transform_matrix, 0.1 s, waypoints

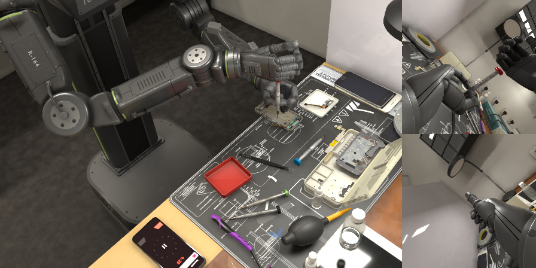R 547 146 250, 25 96 9, 97 -26 5, 0, tips 54 81 67, 19 51 76, 4 51 80, -10 48 76, -25 44 65. L 550 93 116, 47 -87 13, -88 -47 -1, 0, tips 15 -29 90, 16 -46 91, 5 -38 53, -9 -35 47, -18 -35 43. Base. Camera 937 -415 763, -53 39 -75, 69 72 -11
right matrix: -0.075 0.965 0.250 0.547 -0.075 -0.256 0.964 0.146 0.994 0.054 0.091 0.250; gripper: 0.000; thumb: 0.054 0.081 0.067; index: 0.019 0.051 0.076; middle: 0.004 0.051 0.080; ring: -0.010 0.048 0.076; little: -0.025 0.044 0.065
left matrix: -0.073 -0.881 0.467 0.550 0.114 -0.472 -0.874 0.093 0.991 -0.011 0.135 0.116; gripper: 0.000; thumb: 0.015 -0.029 0.090; index: 0.016 -0.046 0.091; middle: 0.005 -0.038 0.053; ring: -0.009 -0.035 0.047; little: -0.018 -0.035 0.043
base: 0.000 0.000 0.000

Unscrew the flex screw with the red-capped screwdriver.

right matrix: -0.075 0.965 0.250 0.548 -0.075 -0.256 0.964 0.145 0.994 0.054 0.092 0.241; index: 0.019 0.050 0.075
left matrix: -0.066 -0.881 0.469 0.550 0.103 -0.473 -0.875 0.093 0.993 -0.009 0.122 0.116; thumb: 0.016 -0.034 0.089; index: 0.017 -0.042 0.089; middle: 0.005 -0.038 0.052; ring: -0.008 -0.034 0.048; little: -0.018 -0.034 0.044
